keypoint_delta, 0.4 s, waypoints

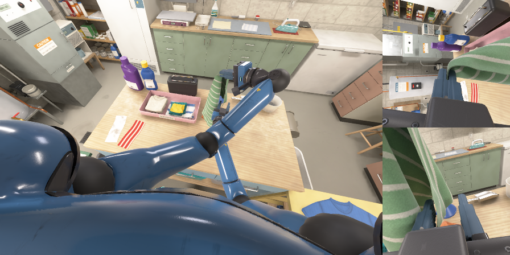R 193 564 509, 32 7 94, 95 0 -32, 37. L 145 358 510, -60 37 71, 25 93 -28, 2. Base. Camera 851, 0 85 53, 100 0 0

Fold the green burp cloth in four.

R496500501534500489464500513 L498500499502495503504504501 B500500500
